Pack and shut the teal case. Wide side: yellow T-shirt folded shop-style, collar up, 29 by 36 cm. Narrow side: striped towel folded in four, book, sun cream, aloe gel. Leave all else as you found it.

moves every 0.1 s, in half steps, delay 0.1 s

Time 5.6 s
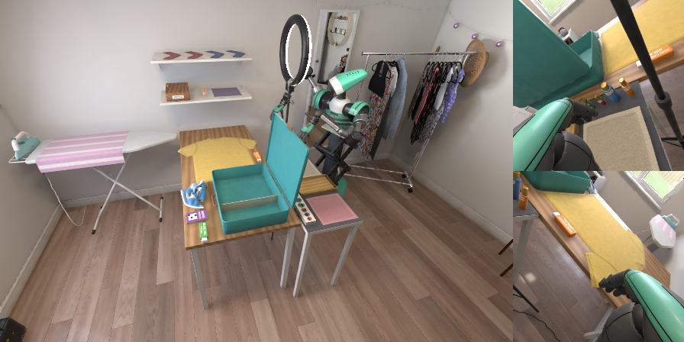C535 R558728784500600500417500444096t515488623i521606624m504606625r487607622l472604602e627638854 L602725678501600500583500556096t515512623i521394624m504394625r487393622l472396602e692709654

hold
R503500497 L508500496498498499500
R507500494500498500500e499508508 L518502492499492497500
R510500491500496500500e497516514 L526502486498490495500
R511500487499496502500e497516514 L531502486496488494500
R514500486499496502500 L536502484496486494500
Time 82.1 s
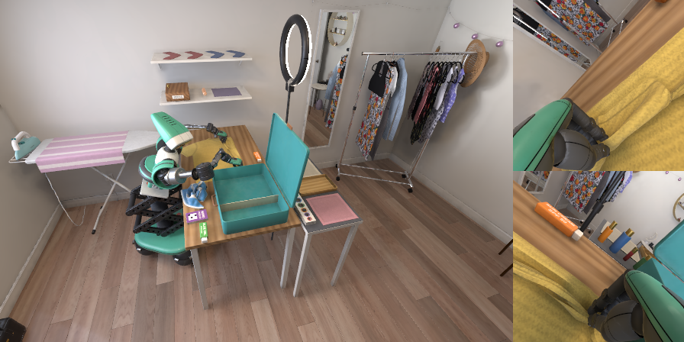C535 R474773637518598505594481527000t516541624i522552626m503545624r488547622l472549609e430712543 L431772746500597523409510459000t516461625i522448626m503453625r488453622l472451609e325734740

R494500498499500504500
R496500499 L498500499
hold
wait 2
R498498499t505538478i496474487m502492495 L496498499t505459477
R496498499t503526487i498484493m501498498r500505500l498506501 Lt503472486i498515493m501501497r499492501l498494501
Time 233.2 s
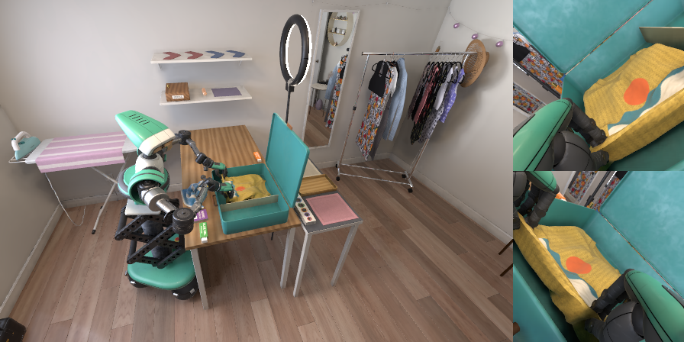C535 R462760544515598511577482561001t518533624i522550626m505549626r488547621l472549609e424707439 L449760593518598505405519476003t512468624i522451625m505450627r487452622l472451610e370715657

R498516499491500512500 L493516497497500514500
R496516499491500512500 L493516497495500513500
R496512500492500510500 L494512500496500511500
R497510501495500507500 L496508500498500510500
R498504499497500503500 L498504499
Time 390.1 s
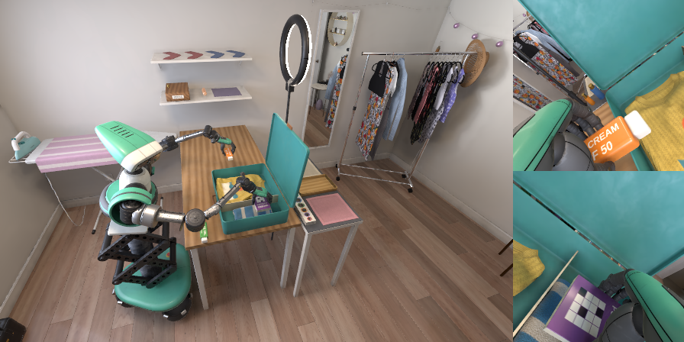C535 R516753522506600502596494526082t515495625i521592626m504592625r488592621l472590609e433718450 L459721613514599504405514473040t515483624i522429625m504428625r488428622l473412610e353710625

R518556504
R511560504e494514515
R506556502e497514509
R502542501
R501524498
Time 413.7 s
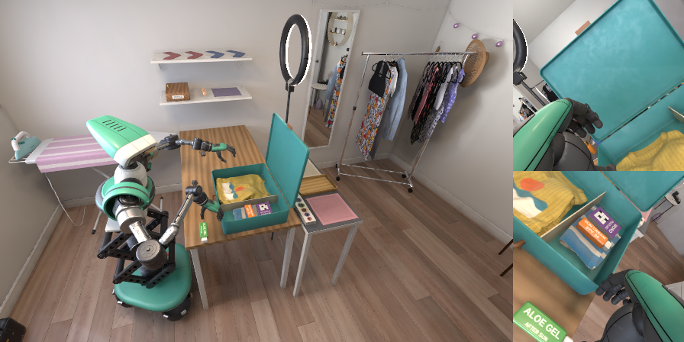C535 R445740477481598493592521533069t515505624i521589625m504588625r488589622l472591609e405705393 L464706575549586512416550480053t515487624i521419625m504419625r487419621l473417609e360705620

Re487468500 L500466500e499492480
R500500500500500500500e487470500 L500470500e499494480
Re491474501 L502472501e501498481
R500500500e494482500 L502480501e503506482
R500498500e496488500 L502488501e504514482
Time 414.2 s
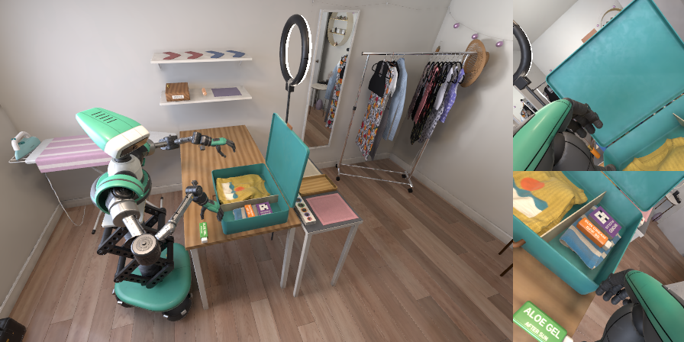C535 R445740477480598493592521533069t515505624i521589625m504588625r488589622l472591609e402697392 L464697575549586512416550480053t515487624i521419625m504419625r487419621l473417609e360703615

Re498494499 Le504522482
hold
hold
hold
R498498499
R490506503501502496500
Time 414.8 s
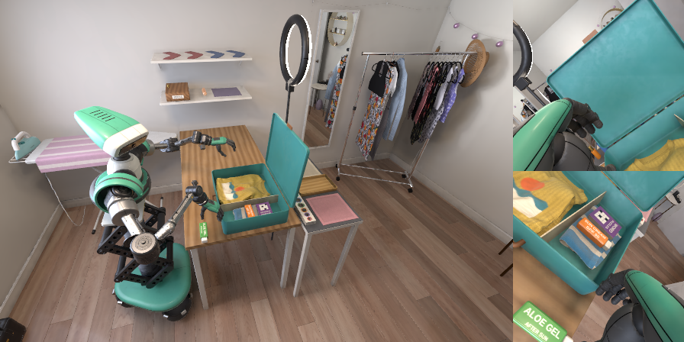C535 R445740477480598493592521534069t515505624i521589625m504588625r488589622l472591609e401695392 L464697575549586512416550480053t515487624i521419625m504419625r487419621l473417609e360707612

R481516506502506494500
R471526508503508491500
R466534511502508488500
R466540511502508488500
R471542510504506489500
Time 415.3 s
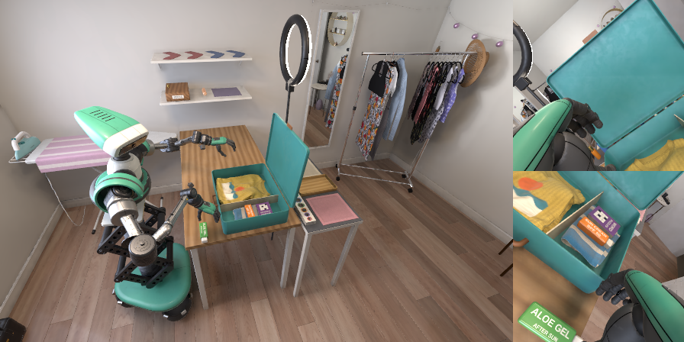C535 R440746479487599496595514529069t515505624i521589625m504588625r488589622l472591609e399697391 L464697575549586512416550480053t515487624i521419625m504419625r487419621l473417609e360706612

R475542510503504491500
R479544509503504491500
R481544510503504491500
R484546509501502492500
R487540506500502494500
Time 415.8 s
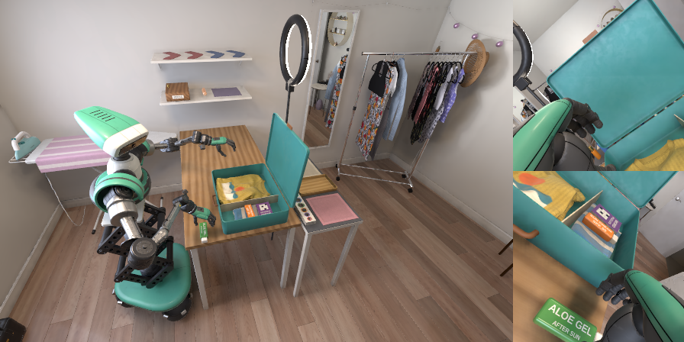C535 R434758482496600499597504525069t515505624i521589625m504588625r488589622l472591609e397702391 L464696575549586512416550480053t515487624i521419625m504419625r487419621l473417609e360706612

R492530504502502494500
R497516501501500496500
hold
hold
hold
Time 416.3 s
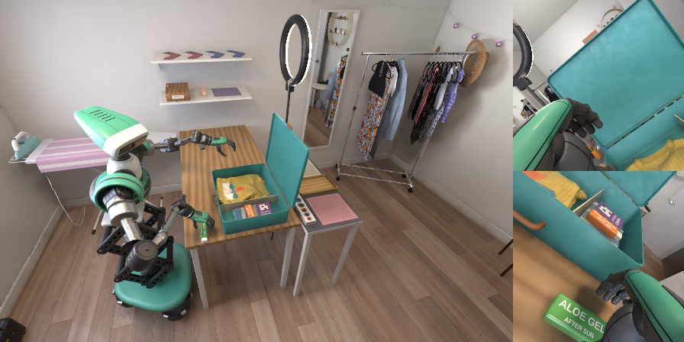C535 R432765483500600500597500524069t515505624i521589625m504588625r488589622l472591609e396706392 L464696575549586512416550480053t515487624i521419625m504419625r487419621l473417609e360706612

R499510502
R497522501
R497532501
R499536502
R497534501
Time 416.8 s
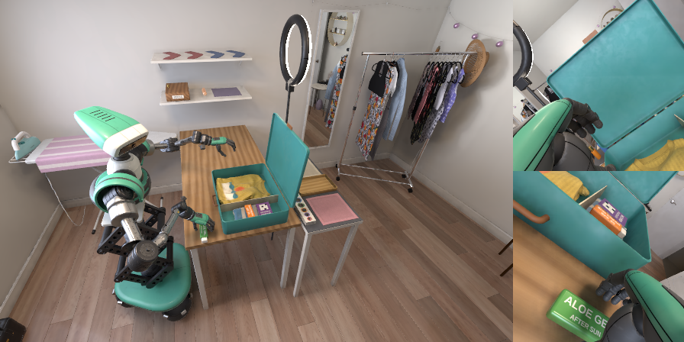C535 R432770484500600500597500524069t515505624i521589625m504588625r488589622l472591609e395707393 L464696575549586512416550480053t515487624i521419625m504419625r487419621l473417609e360706612

R497528501
R499514502
Re506496502
hold
hold
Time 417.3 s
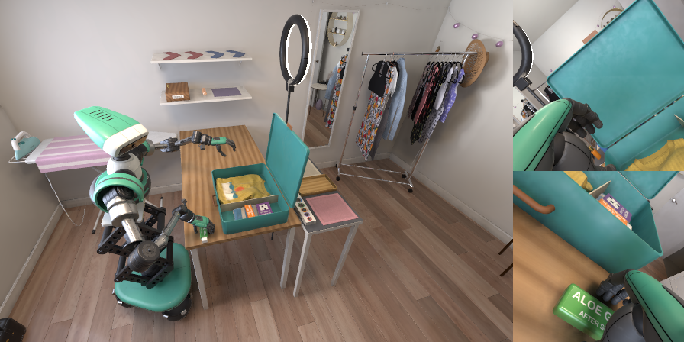C535 R431775484500600500597500524069t515505624i521589625m504588625r488589622l472591609e396710394 L464696575549586512416550480053t515487624i521419625m504419625r487419621l473417609e360706612

Rt500504500i500497500m500497500r500498500l500497500
Rt500506500i500495500m500495500r500495500l500495500
Ri500495500m500495500l500495500
Rt500505500i500495500m500495500r500495500l500495500
Rt500505500i500495500m500495500r500495500l500494500
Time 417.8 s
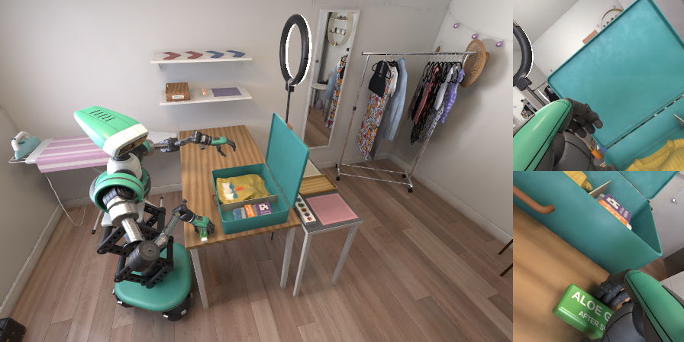C535 R431775484500600500597500524058t515510624i521584625m504583625r488585622l472585609e396709394 L464696575549586512416550480053t515487624i521419625m504419625r487419621l473417609e361706612

Ri500495500m500495500r500495500l500494500
Rt500504500i500495500m500495500r500495500l500494500
Rt499504500i500495500m500495500r500495500l500494500
Ri500495500m500495500r500495500l500494500
Rt500504500i500495500m500495500r500495500l500494500
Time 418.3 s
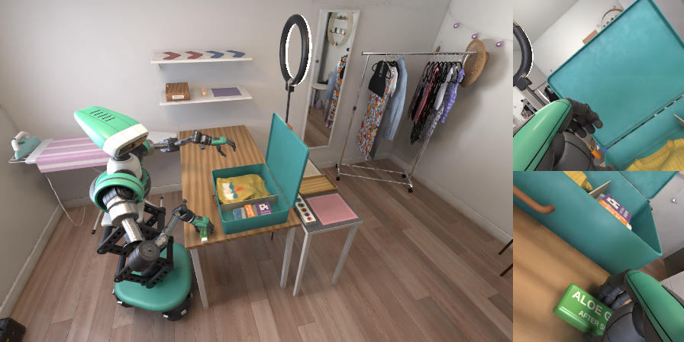C535 R431775484500600500597500524044t515516624i521576625m504575625r488577622l472575609e396709394 L464696575549586512416550480053t515487624i521419625m504419625r487419621l473417609e361706612

Rt500499500i500495500m500495500r500495500l500495500
Rt500501500i501500500m500499500r500494500l501500500
Rt500507499i500499499l501500500
Rt500514498i500497499m500499499r500498499l500499500
Rt501516498i500493499m500497499r500497499l500499500
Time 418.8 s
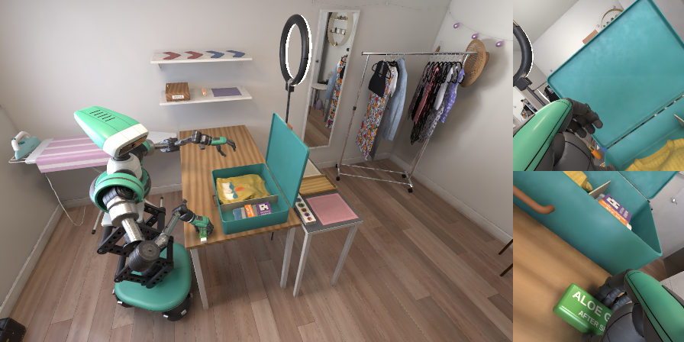C535 R431775484500600500597500524042t515517624i521573625m504573626r488571622l473571609e396709394 L464696575549586512416550480053t515487624i521419625m504419625r487419621l473417609e361706612

Rt500514498m500496499
Rt500514498i500491499m500495499l500499500
hold
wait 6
R500488500t499515498
R500474500
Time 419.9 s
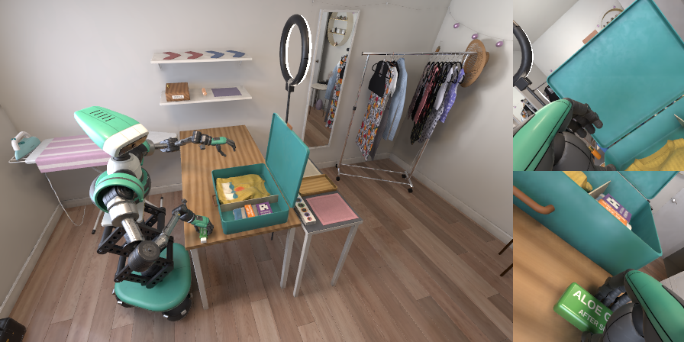C535 R431775484500600500597500524040t516518624i521572625m504572625r488571622l472570609e396709394 L464696575549586512416550480053t515487624i521419625m504419625r487419621l473417609e361706612

R502460501
R504452501
R505450504
R509450505
R512452509
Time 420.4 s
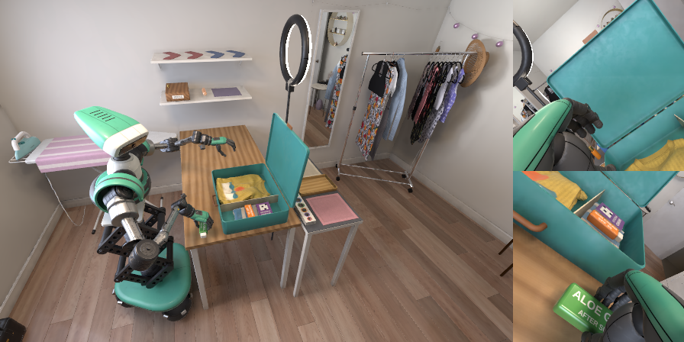C535 R432763484500600500597500524040t516517625i521572625m504572625r488571622l472570609e397706393 L464696575549586512416550480053t515487624i521419625m504419625r487419621l473417609e361706612

R514454509
R515462510
R514472509
R507484505t498515497
hold
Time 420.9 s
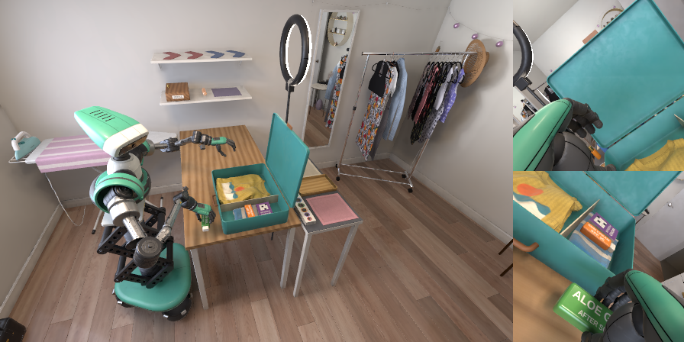C535 R436754487500600500597500524040t516518625i521572625m504572625r488571622l472570609e400705395 L464696575549586512416550480053t515487624i521419625m504419625r487419621l473417609e361706612

hold
hold
R505484504
R512468509
R520458514
